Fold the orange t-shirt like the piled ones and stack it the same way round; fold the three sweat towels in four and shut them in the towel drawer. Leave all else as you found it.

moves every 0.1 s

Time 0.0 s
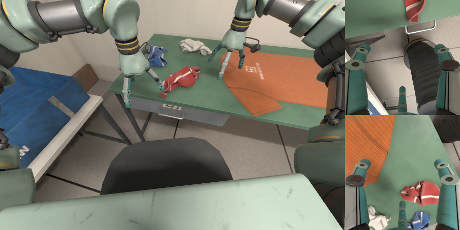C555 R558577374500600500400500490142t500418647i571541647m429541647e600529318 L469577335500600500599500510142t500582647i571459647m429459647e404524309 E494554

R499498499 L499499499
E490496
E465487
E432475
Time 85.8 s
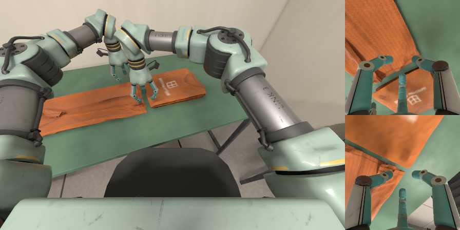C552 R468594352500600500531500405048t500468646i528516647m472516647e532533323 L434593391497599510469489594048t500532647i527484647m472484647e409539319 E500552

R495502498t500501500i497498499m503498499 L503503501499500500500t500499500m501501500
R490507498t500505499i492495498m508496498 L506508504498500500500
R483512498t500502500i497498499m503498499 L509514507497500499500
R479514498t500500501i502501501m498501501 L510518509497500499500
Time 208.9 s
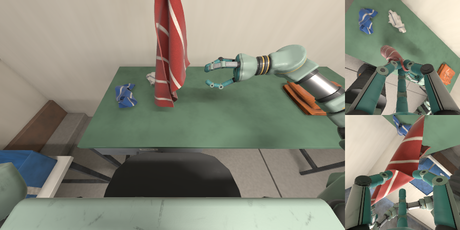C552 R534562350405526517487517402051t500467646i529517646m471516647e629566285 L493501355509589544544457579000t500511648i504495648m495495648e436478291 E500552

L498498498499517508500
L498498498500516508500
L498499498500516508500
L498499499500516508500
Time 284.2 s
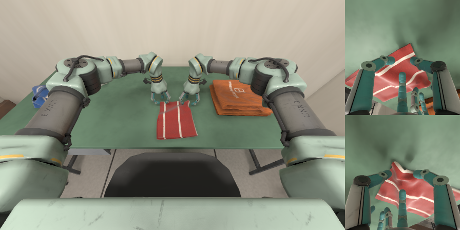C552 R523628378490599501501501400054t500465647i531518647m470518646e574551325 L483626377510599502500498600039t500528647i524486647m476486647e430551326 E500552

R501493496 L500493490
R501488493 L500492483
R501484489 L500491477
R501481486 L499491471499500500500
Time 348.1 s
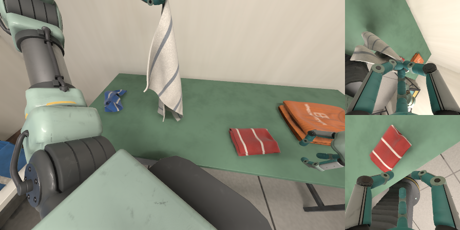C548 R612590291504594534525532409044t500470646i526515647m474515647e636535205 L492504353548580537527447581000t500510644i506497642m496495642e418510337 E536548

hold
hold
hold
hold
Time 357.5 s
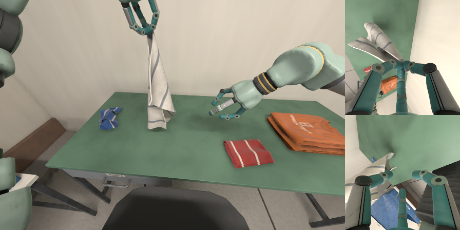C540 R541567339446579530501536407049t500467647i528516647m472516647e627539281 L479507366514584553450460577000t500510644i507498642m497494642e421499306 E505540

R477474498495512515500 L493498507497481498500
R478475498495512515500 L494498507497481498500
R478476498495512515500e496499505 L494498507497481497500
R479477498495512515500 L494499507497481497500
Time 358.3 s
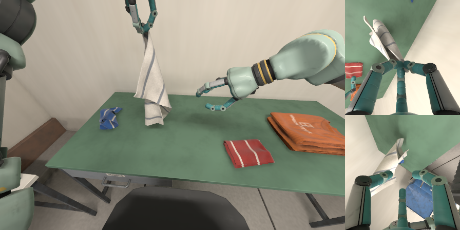C540 R528552339432563538466520408049t500467647i528516647m472516647e625539284 L475507371497587548420469551000t500510644i507498642m497495642e431494305 E505540

R486485498495512515500 L496499504497480498500
R488487499495512515500 L497498503497481498500i470515473
R490490498495512514500 L497498502497482498500
R493493498496509510500 L497498501498487498500
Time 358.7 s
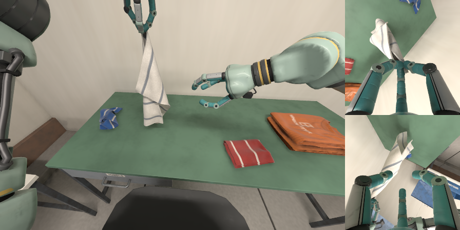C540 R524548339428554545451507413049t500467647i528516647m472516647e625540284 L474507373489589543410472534000t500510644i507498642m498494641e439493305 E505540

R496496498 Lt500474481
L498499499
hold
hold
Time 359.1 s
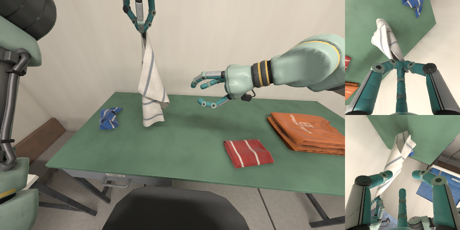C540 R523547339428551547447503415049t500467647i528516647m472516647e625541284 L473507373487590542408474528000t500510644i507498642m498494641e441492305 E505540

hold
hold
hold
R498499499 L498499497
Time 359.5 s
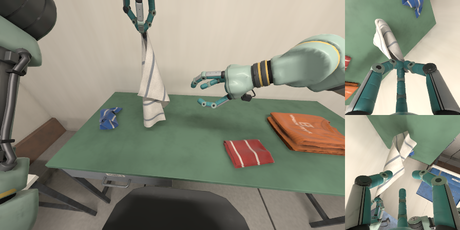C540 R523547339428551547447503415049t500467647i528516647m472516647e625541284 L473507373487590542408474528000t500510644i507498642m498494641e441492305 E505540

L497500497
hold
hold
hold
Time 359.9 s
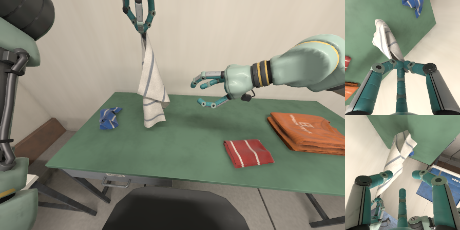C540 R523547339428551547447503415049t500467647i528516647m472516647e625541284 L473507373487590542408474528000t500510644i507498642m498494641e440492305 E505540

hold
hold
hold
hold
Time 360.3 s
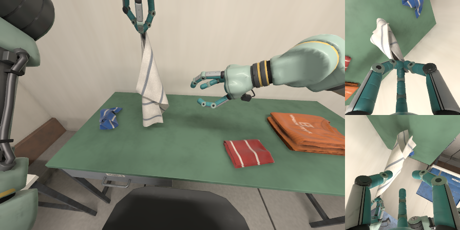C540 R523547339428551547447503415049t500467647i528516647m472516647e625541284 L473507373487590542408474528000t500510644i507498642m498494641e440492305 E505540

hold
hold
hold
hold
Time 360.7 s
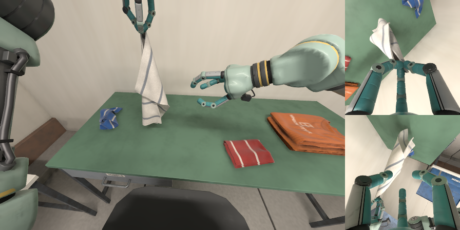C540 R523547339428551547447503415049t500467647i528516647m472516647e625541284 L473507373487590542408474528000t500510644i507498642m498494641e440492305 E505540

hold
hold
hold
hold
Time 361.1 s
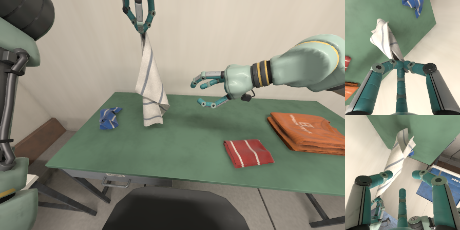C540 R523547339428551547447503415049t500467647i528516647m472516647e625541284 L473507373487590542408474528000t500510644i507498642m498494641e440492305 E505540

hold
hold
hold
hold
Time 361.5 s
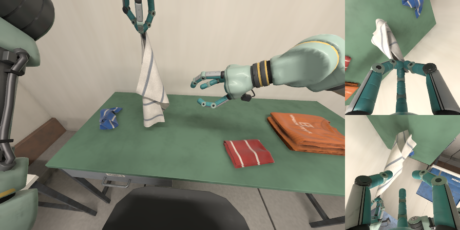C540 R523547339428551547447503415049t500467647i528516647m472516647e625541284 L473507373487590542408474528000t500510644i507498642m498494641e440492305 E505540

hold
hold
hold
hold
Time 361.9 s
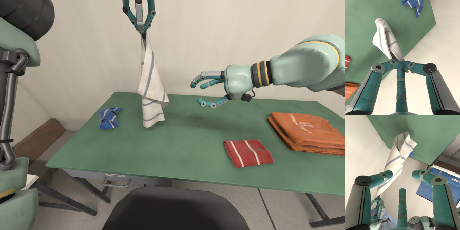C540 R523547339428551547447503415049t500467647i528516647m472516647e625541284 L473507373487590542408474528000t500510644i507498642m498494641e440492305 E505540

hold
hold
hold
hold
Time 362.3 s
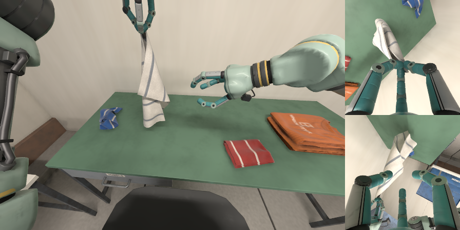C540 R523547339428551547447503415049t500467647i528516647m472516647e625541284 L473507373487590542408474528000t500510644i507498642m498494641e440492305 E505540

hold
hold
hold
hold
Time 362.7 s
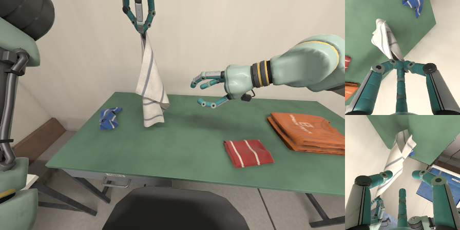C540 R523547339428551547447503415049t500467647i528516647m472516647e625541284 L473507373487590542408474528000t500510644i507498642m498494641e440492305 E505540

hold
hold
hold
hold
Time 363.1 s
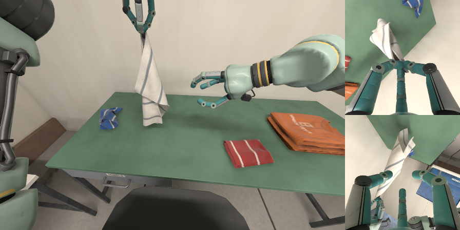C540 R523547339428551547447503415049t500467647i528516647m472516647e625541284 L473507373487590542408474528000t500510644i507498642m498494641e440492305 E505540

hold
hold
hold
hold
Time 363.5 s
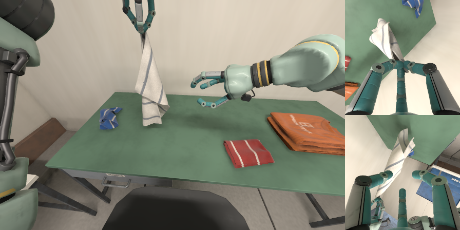C540 R523547339428551547447503415049t500467647i528516647m472516647e625541284 L473507373487590542408474528000t500510644i507498642m498494641e440492305 E505540

hold
hold
hold
hold
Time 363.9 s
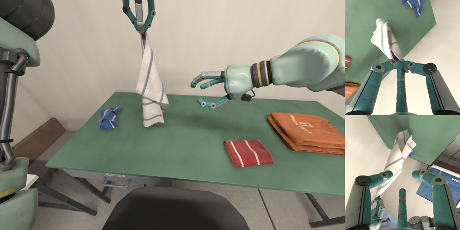C540 R523547339428551547447503415049t500467647i528516647m472516647e625541284 L473507373487590542408474528000t500510644i507498642m498494641e440492305 E505540

hold
hold
hold
hold
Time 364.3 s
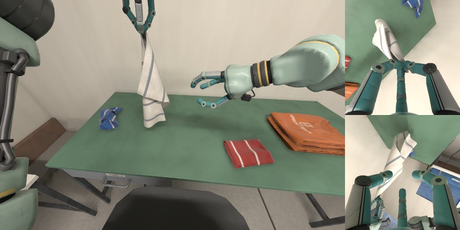C540 R523547339428551547447503415049t500467647i528516647m472516647e625541284 L473507373487590542408474528000t500510644i507498642m498494641e440492305 E505540

hold
hold
hold
hold
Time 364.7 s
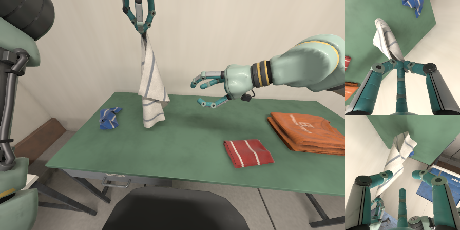C540 R523547339428551547447503415049t500467647i528516647m472516647e625541284 L473507373487590542408474528000t500510644i507498642m498494641e440492305 E505540

hold
hold
hold
hold
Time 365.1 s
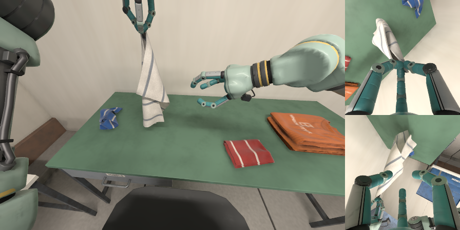C540 R523547339428551547447503415049t500467647i528516647m472516647e625541284 L473507373487590542408474528000t500510644i507498642m498494641e440492305 E505540

hold
hold
hold
hold
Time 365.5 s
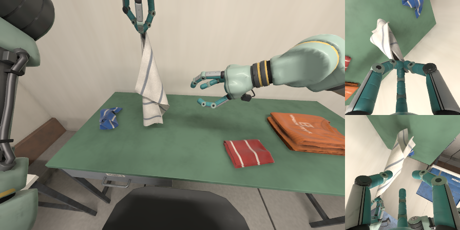C540 R523547339428551547447503415049t500467647i528516647m472516647e625541284 L473507373487590542408474528000t500510644i507498642m498494641e440492305 E505540

hold
hold
hold
hold
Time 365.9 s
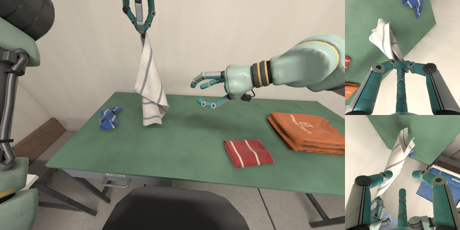C540 R523547339428551547447503415049t500467647i528516647m472516647e625541284 L473507373487590542408474528000t500510644i507498642m498494641e440492305 E505540

hold
hold
hold
hold
